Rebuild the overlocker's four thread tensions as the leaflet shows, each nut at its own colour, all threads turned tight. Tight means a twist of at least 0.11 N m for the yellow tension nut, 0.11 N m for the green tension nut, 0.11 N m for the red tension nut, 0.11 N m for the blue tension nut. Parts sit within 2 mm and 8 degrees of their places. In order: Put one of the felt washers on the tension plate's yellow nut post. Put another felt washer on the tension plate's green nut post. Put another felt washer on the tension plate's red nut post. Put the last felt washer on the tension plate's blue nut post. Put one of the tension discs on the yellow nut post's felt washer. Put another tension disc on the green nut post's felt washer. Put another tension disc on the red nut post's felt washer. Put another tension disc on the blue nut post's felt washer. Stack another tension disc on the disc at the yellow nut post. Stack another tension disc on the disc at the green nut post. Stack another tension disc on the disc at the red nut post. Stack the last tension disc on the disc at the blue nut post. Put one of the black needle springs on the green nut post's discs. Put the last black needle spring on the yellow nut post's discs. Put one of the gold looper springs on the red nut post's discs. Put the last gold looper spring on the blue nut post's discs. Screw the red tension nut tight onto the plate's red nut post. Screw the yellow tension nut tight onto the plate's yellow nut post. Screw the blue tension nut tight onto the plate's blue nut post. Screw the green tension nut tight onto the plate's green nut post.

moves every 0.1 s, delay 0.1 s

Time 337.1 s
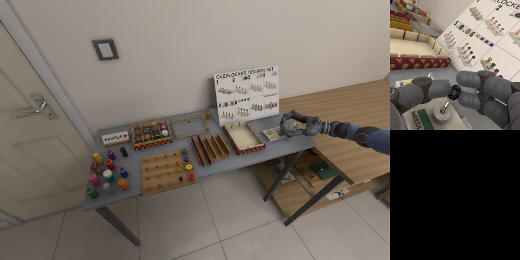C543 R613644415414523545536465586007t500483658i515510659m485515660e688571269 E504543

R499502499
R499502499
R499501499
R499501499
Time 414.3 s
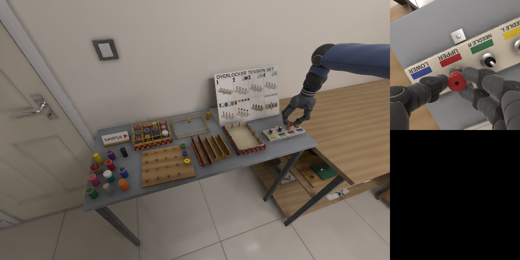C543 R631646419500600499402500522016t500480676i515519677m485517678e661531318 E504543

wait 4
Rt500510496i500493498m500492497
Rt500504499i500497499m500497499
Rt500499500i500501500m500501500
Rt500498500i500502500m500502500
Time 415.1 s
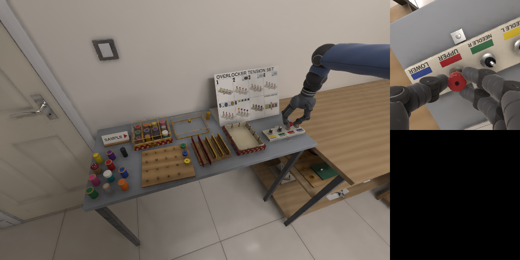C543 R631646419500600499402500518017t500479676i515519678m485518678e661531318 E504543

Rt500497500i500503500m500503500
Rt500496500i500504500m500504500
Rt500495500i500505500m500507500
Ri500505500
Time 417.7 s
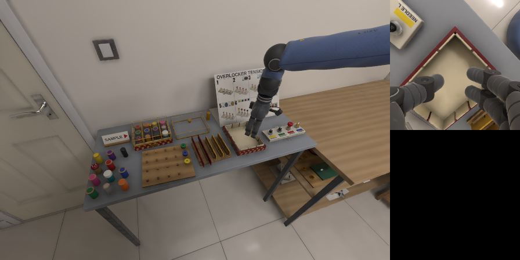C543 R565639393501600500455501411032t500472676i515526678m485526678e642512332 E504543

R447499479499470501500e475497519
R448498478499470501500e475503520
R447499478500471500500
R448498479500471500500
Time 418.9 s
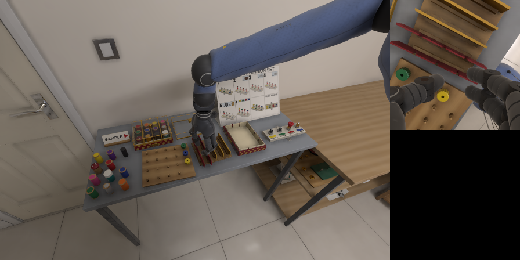C543 R501639367500600500575500433032t500472676i515526678m485526678e594506356 E504543

R466519486500471501500
R481520492500477501500
R492517496500484501500
R499509499500492500500
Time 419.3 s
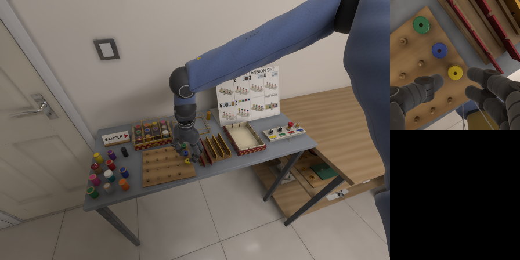C543 R489647362500600500594500465032t500472676i515526678m485526678e584509359 E504543

R500503499
hold
hold
R499506500
R500513501
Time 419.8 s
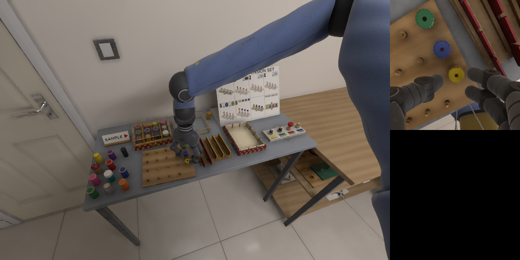C543 R489649362500600500595500470032t500472676i515526678m485526678e583511360 E504543

R500516501
R499513500
R499508499
hold
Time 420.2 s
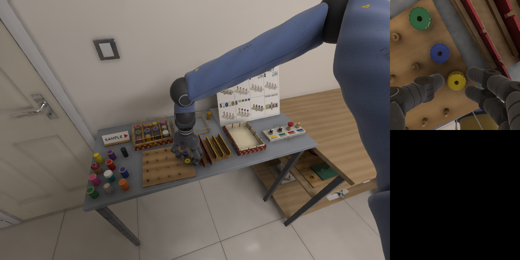C543 R489655363500600499595500469032t500472676i515526678m485526678e582515361 E504543

hold
hold
Rt500505500i500496500m500496500
hold
Ri500496500m500496500
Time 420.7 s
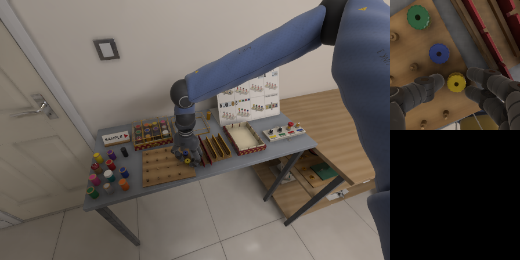C543 R489656363500600500595500469028t500475676i515525678m485525678e583515361 E504543

Rt500505500i500496500m500496500
Rt500505500i500496500m500496500
Ri500496500m500495500
Rt500501500i500501500m500499500
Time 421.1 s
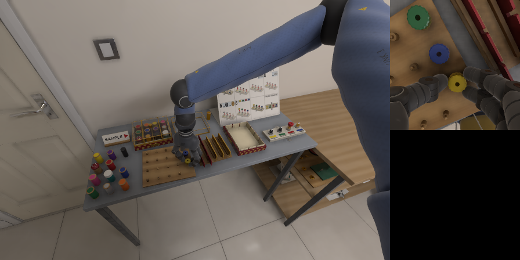C543 R489656363500600500595500469019t500479677i515520678m485521678e583515361 E504543

Rt500504498i500498499m500497499
Rt500508497i500495498m500495498
Rt500510496i500493498m500492497
R499495499
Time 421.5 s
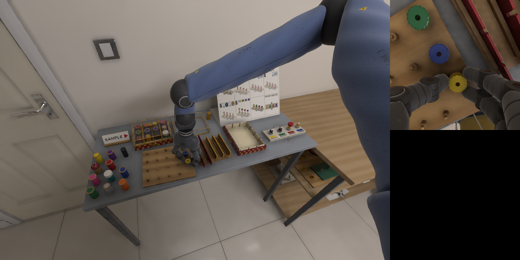C543 R489656363500600500595500469018t500481676i515520678m485521678e583515361 E504543

R499489499i500493498m500492497
R500479499
R501469500500501500500e508480492
R510464504e517475488
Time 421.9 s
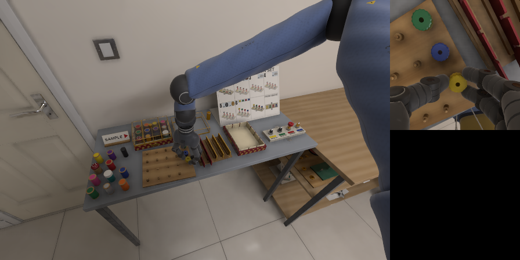C543 R490648363500600500595500469017t500481676i515519677m485520678e584510359 E504543

R526468510500502500500e531479484
R540479516500502500500e542488483
R547490519500502500500e545496484
R549496520500502500500e543499484
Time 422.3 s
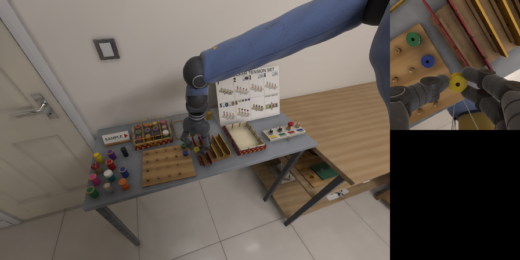C543 R504639369499600500594501467017t500481676i515519677m485520678e600503353 E504543

R549499520500502499500
R548499520500502499500
R548498520500502499500
R549499520500502499500e536502482
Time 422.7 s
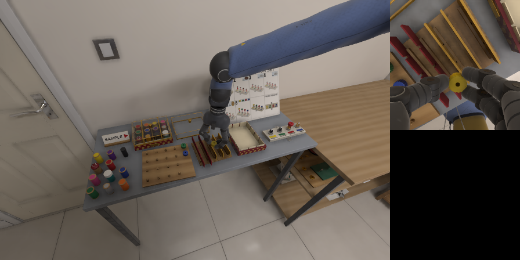C543 R525639378499600500593500464017t500481676i515519677m485520678e617503345 E504543

R549499520500502500500e534502481
R549499520501502500500e533503481
R549498519501503499500e530504482
R549499519e527504483
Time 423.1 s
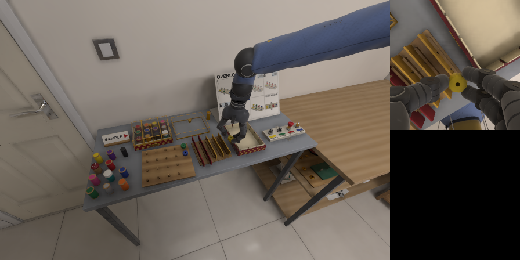C543 R546639387499600500592501461017t500481676i515519677m485520678e630504337 E504543

R549499520500502499500e525505484
R549498520500502499500e529514484
R549498520501502499500e531523485
R549499520501502499500e527518485
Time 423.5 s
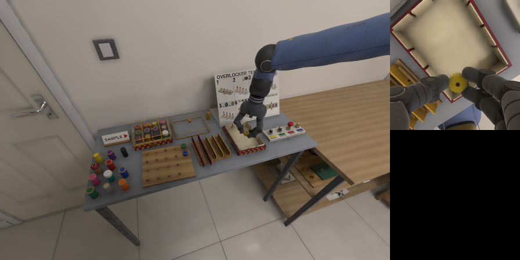C543 R566638395499600500591500458017t500481676i515519677m485520678e642509330 E504543

R549499520500502499500e520509486
R549498520500502499500e515505488
R548498520501502499500e514505489
R546499518501503499500e512506491
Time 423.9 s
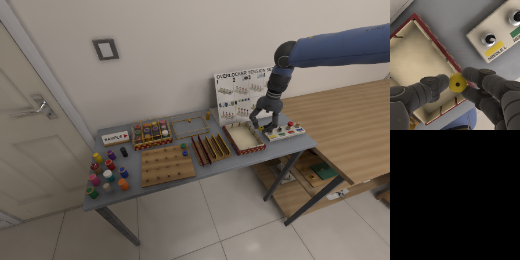C543 R587639404499600500590500456017t500481676i515519677m485520678e650511324 E504543

R541501516e509505493
R530504512500502500500
R517507507
R506507502501501499500
